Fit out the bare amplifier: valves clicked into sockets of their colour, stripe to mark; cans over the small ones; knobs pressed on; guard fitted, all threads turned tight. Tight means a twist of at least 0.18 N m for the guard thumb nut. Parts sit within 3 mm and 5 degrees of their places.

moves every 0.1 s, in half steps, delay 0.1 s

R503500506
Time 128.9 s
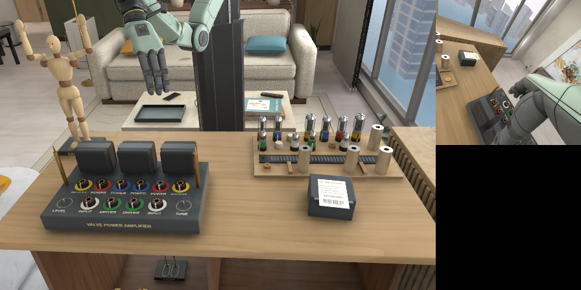C533 R451592485500600500541500409115t519487648i527625649m505626650r484626645e478583571

hold
Ri501500500m501500500r500488501
Ri502500500m502500500r500451492
Ri503500500m502500500r502431465
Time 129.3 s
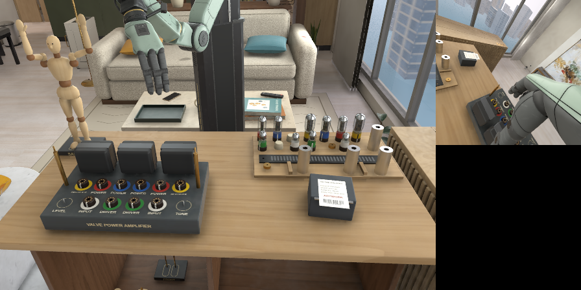C533 R451592485500600500541500409115t519487648i528625649m506626650r484617646e478583572

Rm502500500r503443438
Rr504475447
Rr501495472
hold
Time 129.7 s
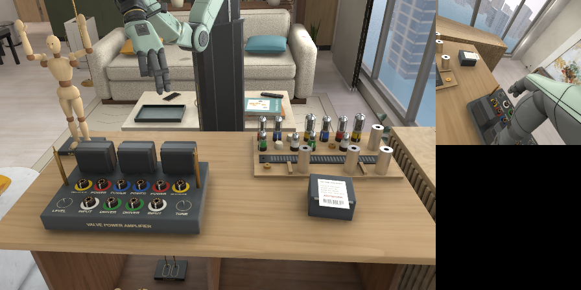C533 R451592485500600500541500409115t519487647i530625649m508626650r487549584e478583572

hold
Rr500500499 B500500495
B500500483
B500500469
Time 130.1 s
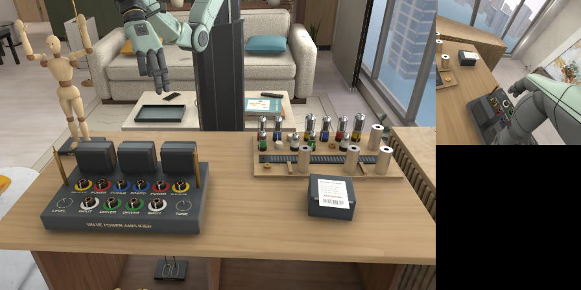C533 R450592486500600500540500408115t519487647i530625649m508626650r487548580e478583572

R498500502 B500500463
B500500468
B500500481
R508500500
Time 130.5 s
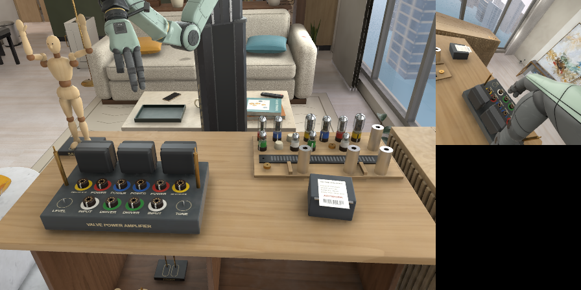C533 R433592493501600500531500405115t519487647i530625649m508626650r487548580e470583575

hold
hold
hold
hold
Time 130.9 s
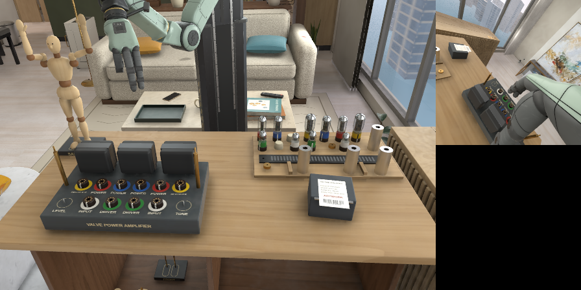C533 R433592492500600500531500405115t519487647i530625649m508626650r487548580e470583576

R503500507i500499500
R527502515498498500500t500504501i500494501m500496500
R555506522498498498500t500507501i500491501m500493500
R587510530496496499500t500509501i500489500m500490500
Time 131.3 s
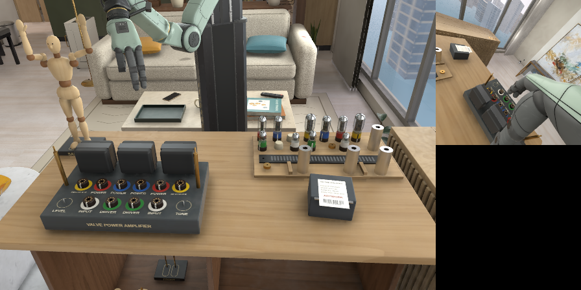C533 R436592494501600499532499405113t520489648i530620650m508623650r487548580e471585577

R610510540494494499500t500510500i500490500m500490500
R621512544496494499500t500510500i500490500m500489500
R623514545495494497500t500510500i500490500m500489500
R623516545495492497500t500510500i500490500m500489500
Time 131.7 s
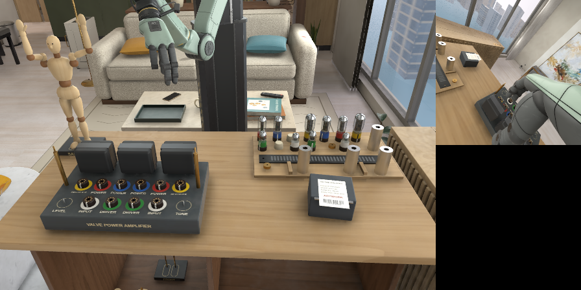C533 R460594503501600495535495406087t520502649i530606650m508610650r487548580e483596584

R623514545495492497500t500511500i500490500m500490500
R623512543497490496500t500511500i500489500m500490500
R625512545500490498500t500510500i500489500m500490500
R625512545500490498500t500510500i500490500m500489500
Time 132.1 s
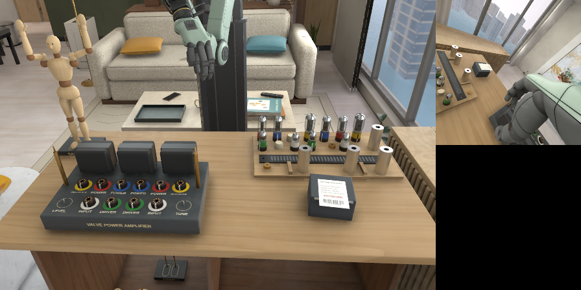C533 R486596512503600491540490409059t520516649i530593650m508596650r487548580e497606594

R624510543500488498500t500509500i500495500m500490500
R623510543502488498500t500508500i500497500m500495500
R623508545502488498500t500503500m500497500
R621506546502486498500t500499500
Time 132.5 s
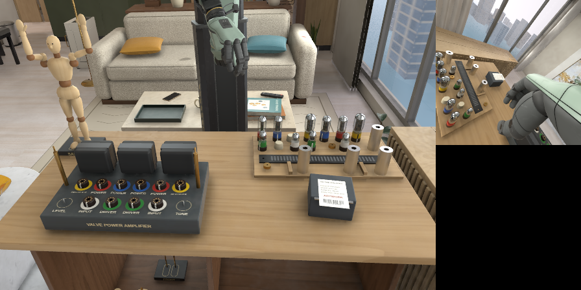C533 R513598521504600491547490412040t520526649i530585650m508586650r487548580e509611603

R619506546504486499500t500507499i500495499m500495499r500500498
R619506546504486499500t500501500i500499500m500499500r499500500
R615504547504486499500t500501500m500501500r500500501
R609500546504486497500r500500501
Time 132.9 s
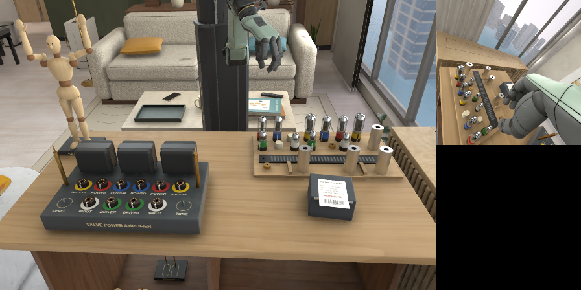C533 R541599531504600493556493418034t520529649i530582650m508583650r486548579e517613610

R605500549504488497500
R598496552502490498500
R588494556502490498500
R589492558502490498500
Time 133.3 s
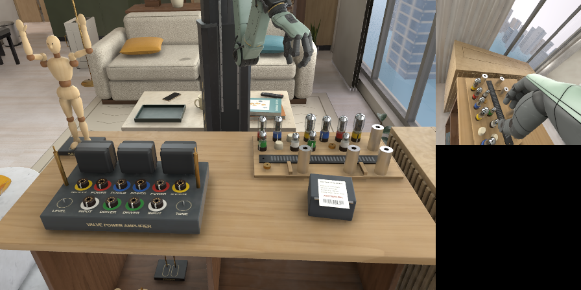C533 R566599540503600496563495423036t520528649i530583650m508584650r487548580e523614613

R597492557500492498500
R604494555500494498500
R606496555502494500500
R604496555500492500500
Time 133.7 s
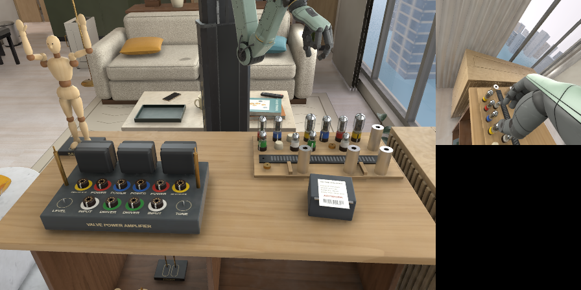C533 R586597552504600496567494426037t520528649i530583650m508584650r487548580e530613615

R605494557500492498500
R602490564502492498500
R602488566502492500500
R608488565500494500500
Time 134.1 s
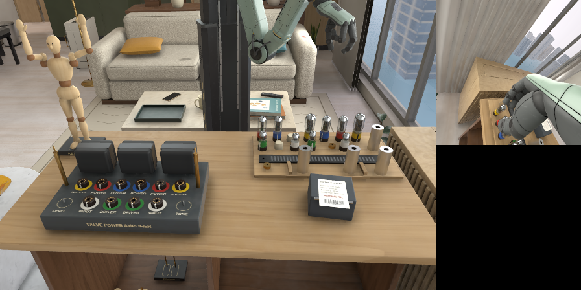C533 R609596564504600497571495430037t520528649i530583650m508584650r487548580e541612615

R612488564502494502500
R608488561503494504500
R585488551503496504500
R556488538502498502500
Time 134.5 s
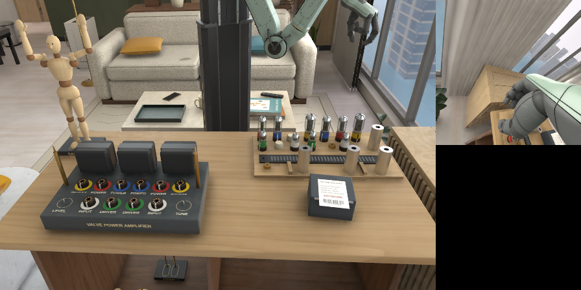C533 R633593577501600498574498433037t520528649i530583650m508584650r487548580e557606617

R524492520502498500500
R505498507
hold
R500502500500500500500
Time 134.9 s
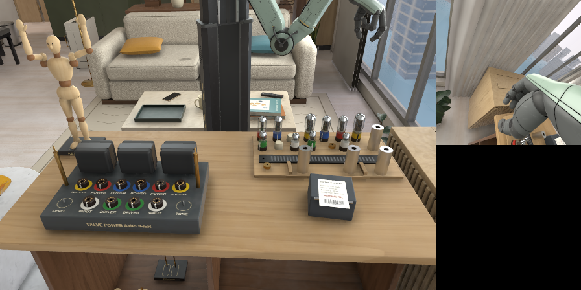C533 R638591581500600500575500434037t520528649i530583650m508584650r487548580e564604618

hold
B500500497
B500500493
B500500488
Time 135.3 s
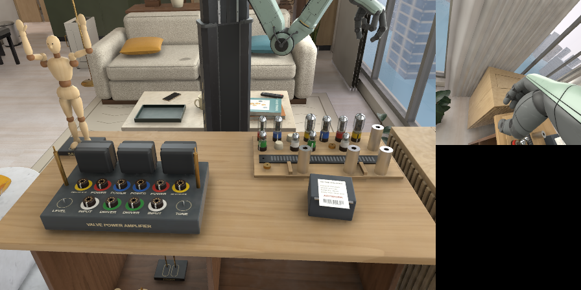C533 R638591580500600500574500433037t520528649i530583650m508584650r487548580e564603618

B500500483
B500500478
R498502502 B500500473
B500500469
